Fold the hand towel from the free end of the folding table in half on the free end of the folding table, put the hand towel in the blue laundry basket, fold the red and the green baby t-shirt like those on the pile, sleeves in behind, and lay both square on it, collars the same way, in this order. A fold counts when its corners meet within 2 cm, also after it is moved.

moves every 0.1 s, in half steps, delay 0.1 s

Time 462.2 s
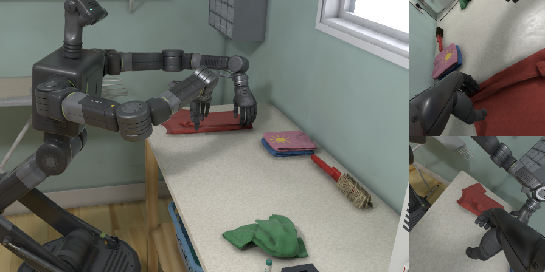C523 R495668664500600500489500599060t515509625i521584625m504584625r487585621l472587609e451636584 L539686720494598517464482592050t515486624i521421625m504421625r488420622l473418609e468640770

hold
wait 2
L499496499
L497494500
L496494504
L496494510
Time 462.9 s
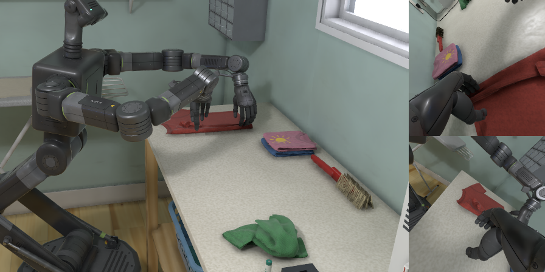C523 R495668664500600500489500599060t515509625i521584625m504584625r487585621l472587609e451636584 L539685721494598517464482592050t515486624i521421625m504421625r488420622l473418609e467640771

L494496511
L493498513
L493498513
L494498514
L494498511e497494509
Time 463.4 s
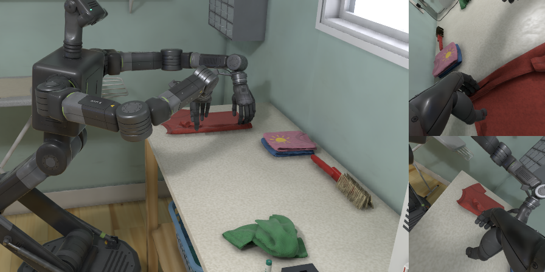C523 R495668664500600500489500599060t515509625i521584625m504584625r487585621l472587609e451636584 L538685724494598517464482592050t515486624i521421625m504421625r488420622l473418609e466640773

L494498511
L496496507
hold
hold
hold
